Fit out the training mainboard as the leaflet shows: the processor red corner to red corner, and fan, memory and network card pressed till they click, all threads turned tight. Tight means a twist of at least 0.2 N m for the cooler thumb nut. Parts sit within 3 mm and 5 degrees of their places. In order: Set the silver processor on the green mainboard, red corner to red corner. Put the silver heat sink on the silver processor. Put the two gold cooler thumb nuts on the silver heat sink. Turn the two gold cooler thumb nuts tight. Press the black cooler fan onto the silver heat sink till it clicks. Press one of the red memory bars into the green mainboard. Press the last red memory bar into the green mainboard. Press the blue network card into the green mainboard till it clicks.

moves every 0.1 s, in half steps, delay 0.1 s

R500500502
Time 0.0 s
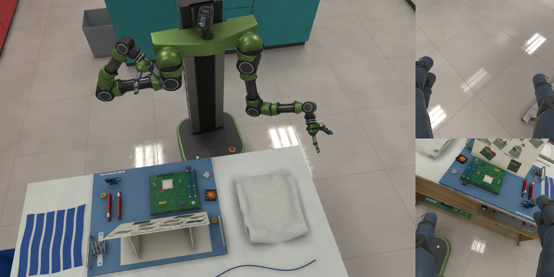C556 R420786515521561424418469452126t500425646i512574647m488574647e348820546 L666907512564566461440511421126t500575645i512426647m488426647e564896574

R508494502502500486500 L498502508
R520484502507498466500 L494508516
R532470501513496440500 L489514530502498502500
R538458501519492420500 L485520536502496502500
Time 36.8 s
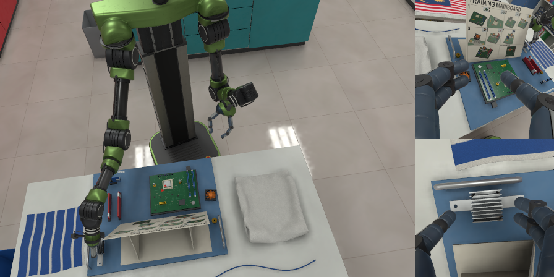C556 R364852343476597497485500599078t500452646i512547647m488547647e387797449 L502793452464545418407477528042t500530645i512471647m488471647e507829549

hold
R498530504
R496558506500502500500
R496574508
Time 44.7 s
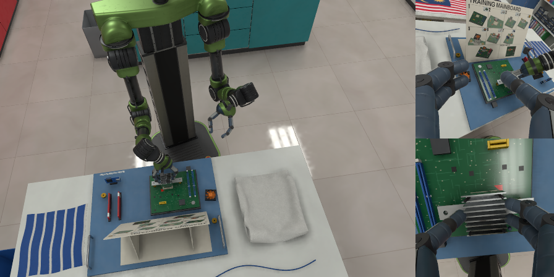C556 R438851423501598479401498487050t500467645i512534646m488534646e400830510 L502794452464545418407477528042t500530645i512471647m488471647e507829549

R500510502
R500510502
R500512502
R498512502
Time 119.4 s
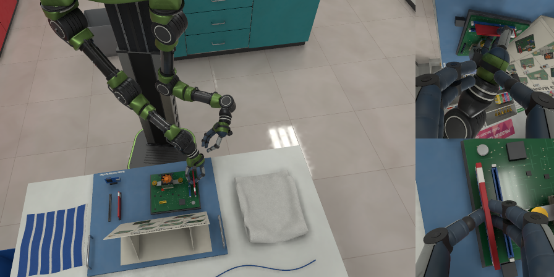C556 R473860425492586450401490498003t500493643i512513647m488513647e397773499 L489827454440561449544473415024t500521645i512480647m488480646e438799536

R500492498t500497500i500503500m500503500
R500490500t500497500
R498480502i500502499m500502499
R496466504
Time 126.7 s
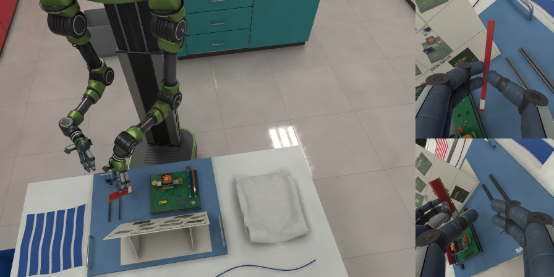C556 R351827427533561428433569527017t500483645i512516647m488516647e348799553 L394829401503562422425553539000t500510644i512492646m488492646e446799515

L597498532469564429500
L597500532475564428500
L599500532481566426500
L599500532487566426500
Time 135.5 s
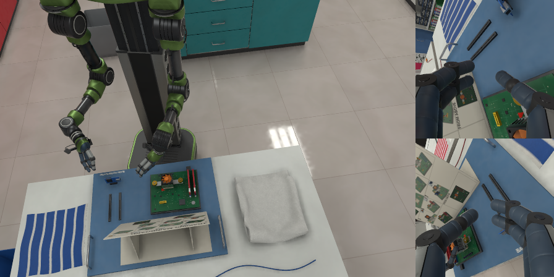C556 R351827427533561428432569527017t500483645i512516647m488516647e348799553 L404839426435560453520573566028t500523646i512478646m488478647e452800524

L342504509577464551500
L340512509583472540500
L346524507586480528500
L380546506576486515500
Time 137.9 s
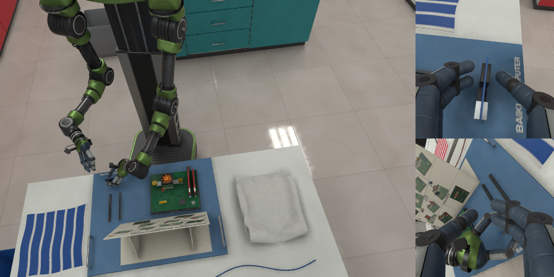C556 R351827427533561428433569527017t500483645i512516647m488516647e348799553 L364861429425564482480505598028t500523646i512478646m488478647e440794496

hold
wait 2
L500498502t500496500i500504500m500505500
Lt500495500i500505500m500506500
Lt500495500m500506500
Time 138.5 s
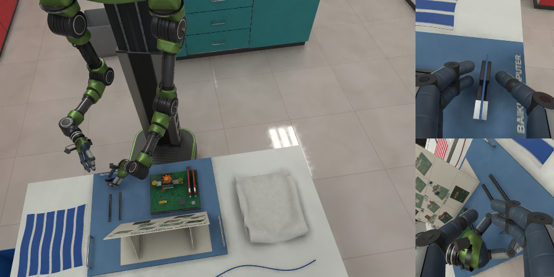C556 R351827427533561428433569527017t500483645i512516647m488516647e348799554 L364862429425564482480505598024t500521646i512480646m488480647e440794496

Lt500495500i500505500m500506500
Lt500495500i500505500m500506500
Lt500495500i500505500m500506500
Lt500495500i500505500m500506499
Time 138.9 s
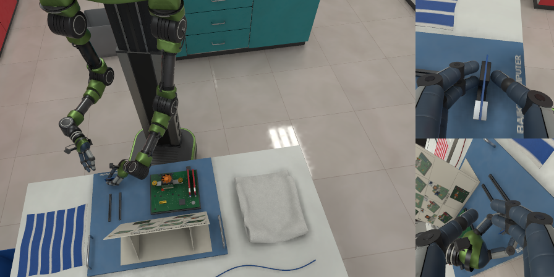C556 R351827427533561428433569527017t500483645i512516647m488516647e348799553 L364862429425564482480505598012t500515646i512486647m488487647e440794496

Lt500499500i500505500m500501499
Lt500499500i500501500m500503499
Lt500488495i500508497m500511496
L500488502t500477488i500516492m500520491
L502474502498502500500t500470482i500522488m500526487
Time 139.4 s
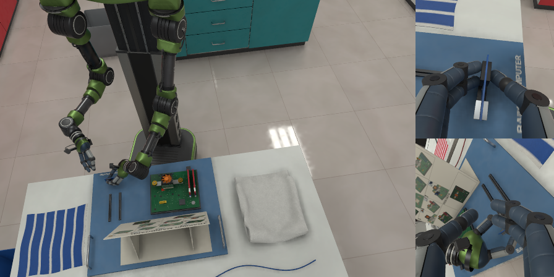C556 R351827427533561428433569527017t500483645i512516647m488516647e348799553 L364862429425564482480505598007t500513646i512489647m488488647e440794496

L512450498480506502500t500472483
L526434492458512501500i500522489
L546438485434520499500
L564452477418528492500t500474485
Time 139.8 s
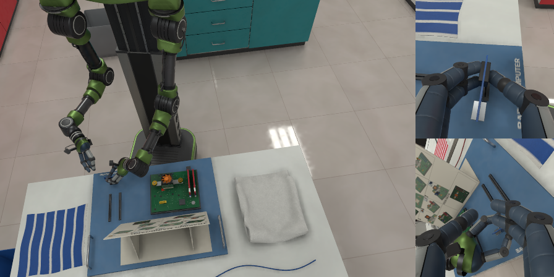C556 R351827427533561428433569527017t500483645i512516647m488516647e348799554 L366854428424561476484518597005t500511644i512489646m488488647e443796503

L575470473412536486500
L577480469414540478500
L573486469418546472500
L569490471423550467500
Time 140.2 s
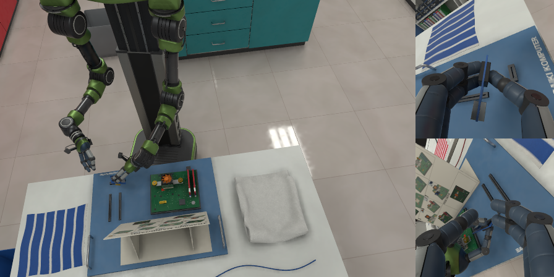C556 R351827427533561428433569527017t500483645i512516647m488516647e348799553 L378848423423552464507563577005t500511644i512489646m488488647e447799511

L565492473427556461500
L562492475433558457500
L561490473439562451500
L558490475443562449500
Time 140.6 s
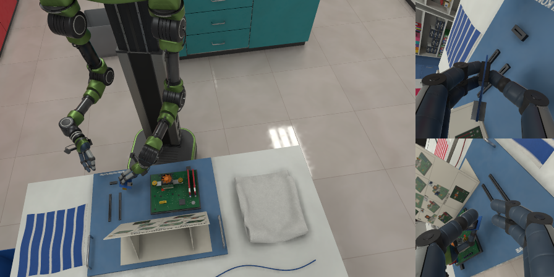C556 R351827427533561428433569527017t500483645i512516647m488516647e348799553 L389847418423555467543582538005t500511644i512489646m488488647e448799513

L557490473449564445500
L554490475455566441500
L552490475461566437500
L550488475465566435500
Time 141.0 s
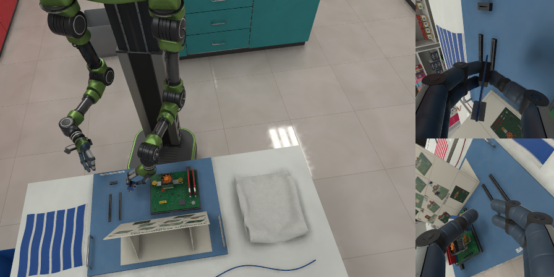C556 R351827427533561428433569527017t500483645i512516647m488516647e348799553 L399846414433571477574567492005t500511644i512489646m488488647e448799511

L550490477471566431500i500523488m500526487
L548490477477566430500
L548490477483566426500
L548490475489564424500
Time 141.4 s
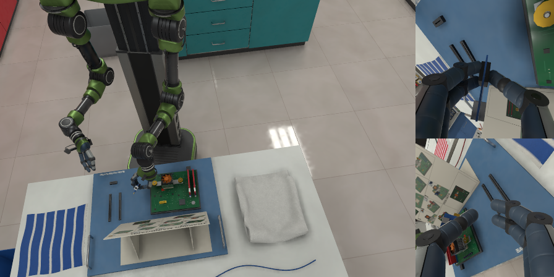C556 R351827427533561428433569527017t500483645i512516647m488516647e348799553 L407845411454588485583536457005t500511644i512489646m488489647e446798508

L548490475497562422500
L550492475503558420500
L550494475509556420500
L552496477516552418500
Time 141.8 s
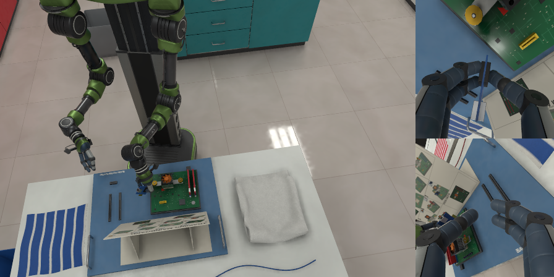C556 R351827427533561428433569527017t500483645i512516647m488516647e348799553 L418844406499600494565496424005t500511644i512489646m488489647e441796501

L552500475524550418500
L554504475532546419500
L553514473541540421500
L546522477547536425500
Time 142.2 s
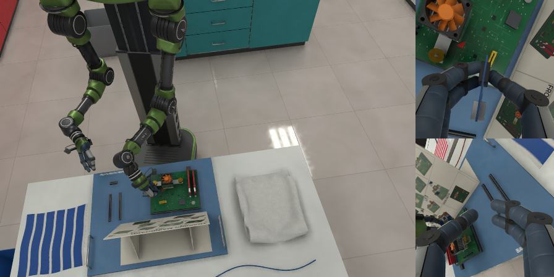C556 R351827427533561428433569527017t500483645i512516647m488516647e348799554 L428844402544590502535485408005t500511644i512489646m488489647e435791492

L532532483547528439500
L520536490541520453500
L510526496527512472500
hold
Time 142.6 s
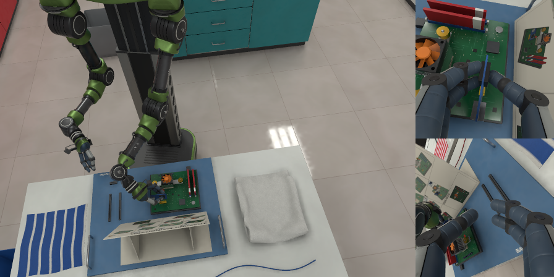C556 R351827427533561428433569527017t500483645i512516647m488516647e348799554 L434849399573566514518502402005t500511644i512489646m488489647e427782479

hold
hold
hold
hold
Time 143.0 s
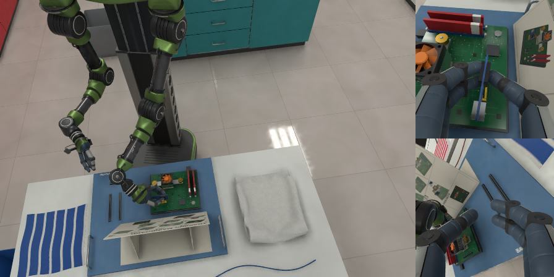C556 R351827427533561428433569527017t500483645i512516647m488516647e348799554 L434850399576563515516505401005t500511644i512489646m488489647e427782479

Lt500475486i500524487m500526486
hold
L502498504
hold
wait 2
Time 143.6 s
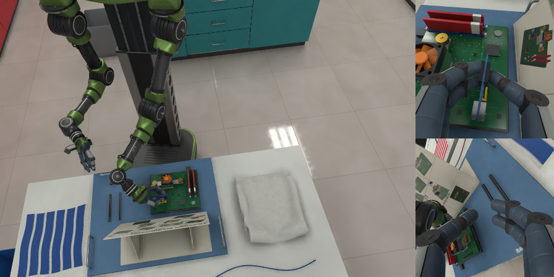C556 R351827427533561428433569527017t500483645i512516647m488516647e348799554 L434850399576564515516505401005t500511644i512489646m488489647e427782479

hold
L500512498502494498500
L502522496504490496500
L502520496504490496500
hold
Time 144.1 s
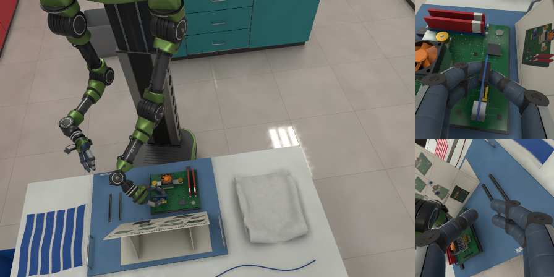C556 R351827427533561428433569527017t500483645i512516647m488516647e348799554 L435853399576562519519506402005t500511644i512489646m488489647e424776472

hold
hold
hold
hold
